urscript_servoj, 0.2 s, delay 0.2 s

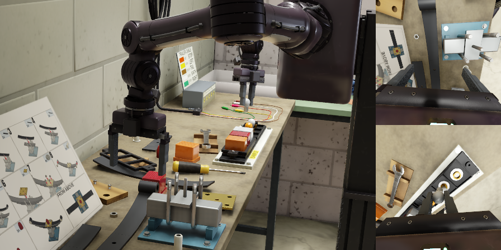R joints 98 99 -109 86 -81 8 -61, 308 -578 128, -1 15 -99, -68 -72 -10, 25. L joints 124 73 -134 116 -75 3 -148, 394 351 165, 1 0 -100, -99 14 -1, 110. Torso joints 825. Base. Camera -37 1607 609, 24 -94 -25, -96 -26 5
servoj([1.7027, 1.7320, -1.8937, 1.4932, -1.4150, 0.1340, -1.0587]) # right
rq_move(197) # right
servoj([2.1587, 1.2811, -2.3420, 2.0329, -1.3128, 0.0491, -2.5868]) # left
rq_move(0) # left
set_torso([0.825])
set_base([0.000, 0.000, 0.0000])

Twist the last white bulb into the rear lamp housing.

servoj([1.4973, 1.7143, -1.8350, 1.3356, -1.3024, 0.2324, -1.2653]) # right
rq_move(211) # right
servoj([2.1619, 1.2819, -2.3404, 2.0331, -1.3166, 0.0513, -2.5871]) # left
set_torso([0.824])
set_base([0.000, 0.000, 0.0001])
